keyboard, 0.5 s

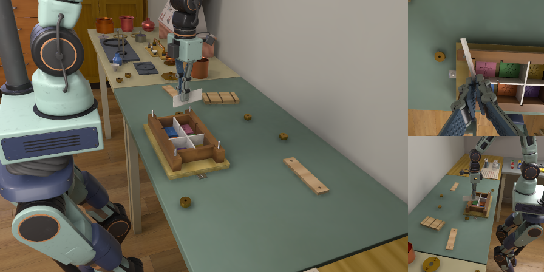R -38 430 963, 0 100 1, 65 0 -76, 3. Base. Camera 564, 3 51 86, 100 -6 0

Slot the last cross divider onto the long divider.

> a18 f27 s63 e16 x3
